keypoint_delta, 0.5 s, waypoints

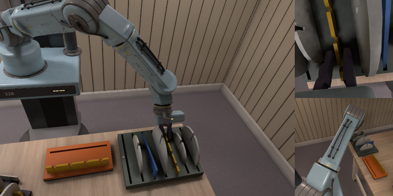R 121 600 476, 12 86 -49, -97 0 -23, 18. Camera 641, 7 66 75, 99 -10 0

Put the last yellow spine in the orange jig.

R506498501483500496516500504
